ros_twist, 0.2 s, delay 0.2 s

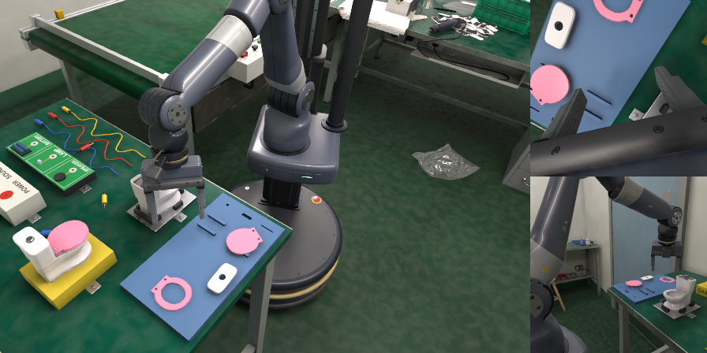R 546 -170 912, 26 11 -96, 36 -93 -1, 84. Base. Camera 1012 57 1513, -71 -8 -69, -17 98 6

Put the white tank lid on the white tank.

twist: {linear: {x: 0.113, y: 0.164, z: -0.075}, angular: {x: 0.17, y: -0.15, z: 1.27}}
gripper: {position: 0.084}
cmd_vel: {linear: {x: 0.000, y: 0.000}, angular: {z: 0.00}}
